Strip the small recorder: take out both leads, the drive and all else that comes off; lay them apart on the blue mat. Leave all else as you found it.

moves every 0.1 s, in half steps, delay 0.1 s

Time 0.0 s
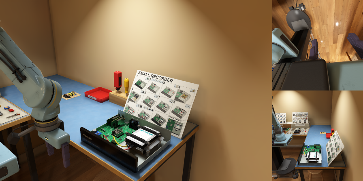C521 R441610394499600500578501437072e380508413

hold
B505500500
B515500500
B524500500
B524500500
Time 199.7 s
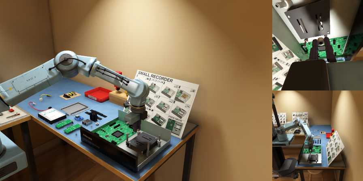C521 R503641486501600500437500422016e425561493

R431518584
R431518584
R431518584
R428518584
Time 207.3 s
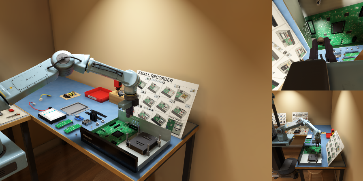C521 R495640517501600501437501422016e419566502

R423518578
R423520578
R424522577
R427528574
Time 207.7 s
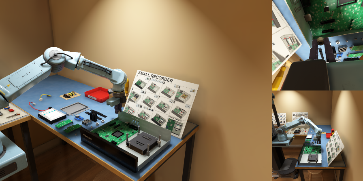C521 R479644534501600500437501422015e405565513

R430538571
R438544563
R460546542
R480542520
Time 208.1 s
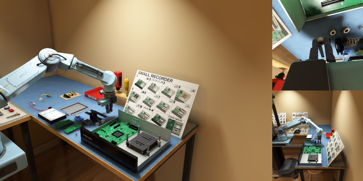C521 R465652548501600500437501422015e395568521

R494536506e497526511
R499530501
R500526503
R501526499
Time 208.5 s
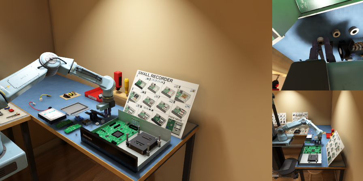C521 R463660549501600500437501422015e394574524

R500526500
R500524500
hold
R500504500
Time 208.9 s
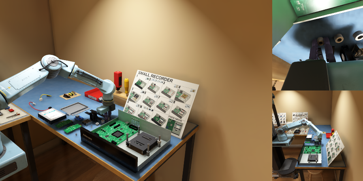C521 R463664549501600500437501422015e394576524

hold
hold
R500500500
hold
hold
hold
R500500500500500500510
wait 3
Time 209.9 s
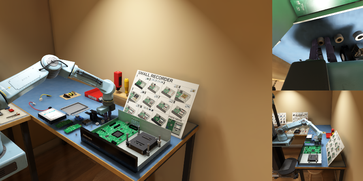C521 R463664549501600500437501422022e394576524

hold
hold
R501484501
R503466503
R503438503
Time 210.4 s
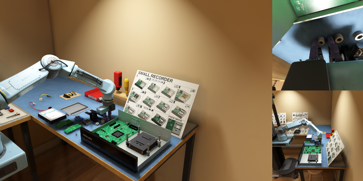C521 R463662550501600500437501422026e394574524

R503418500
R510416490500498500500
R523428478499498499503
R546448455496498496500
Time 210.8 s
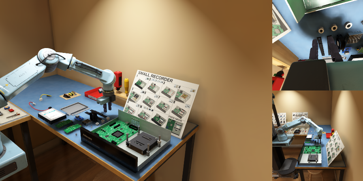C521 R465646548501600500438501422026e394564520

R564468440494496494500
R576482429494496494500
R576490429496496493500e548508475
R577494427496496493500
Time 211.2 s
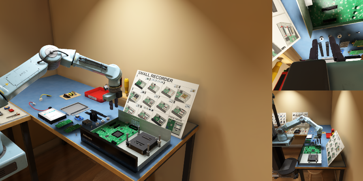C521 R477639537504600497439500421029e401563516

R577498427496496493500
R579498426496496493500
R576498429496496493500
R579498429496496493500
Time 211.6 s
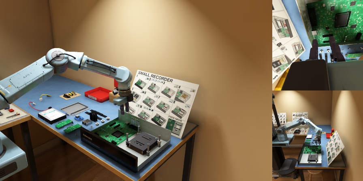C521 R494638522509599494442501419029e412565509

R579498429496496493500
R577498427494496491500
R577498427494496491500
R577500427496496493500
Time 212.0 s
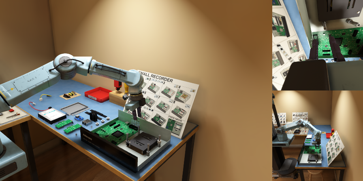C521 R510638506515598491445501417029e424570499

R579502426496496493500
R576508429496496493500
R569512436496496493500
R550520454
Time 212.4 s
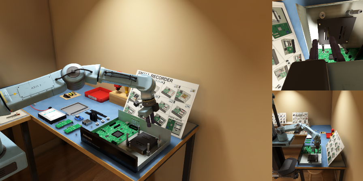C521 R527638490520597488447501415029e437579485

R530522474497498497500
R513516490
hold
hold
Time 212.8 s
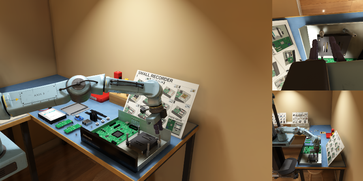C521 R535642483522597487449500414029e443587476

hold
hold
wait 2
R503522500
R503544500
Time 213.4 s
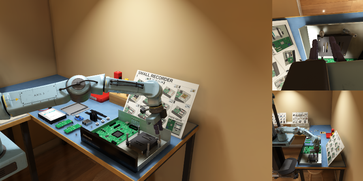C521 R534642483522597487449500414029e443587476

R503556500
R500550500501502499500
R500542497
R499530496
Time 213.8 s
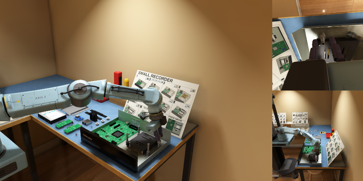C521 R535654483523597487448501415029e444594476

R496516496
R497506497
hold
hold
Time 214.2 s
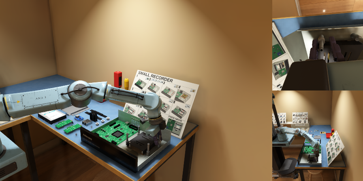C521 R534657483523597487448501415029e443594477

R500500500500500500471
hold
hold
hold
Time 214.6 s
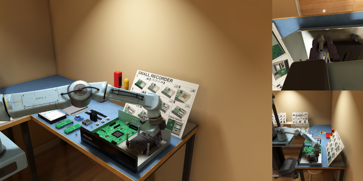C521 R534657483523597487448501415017e443594477

hold
hold
hold
hold
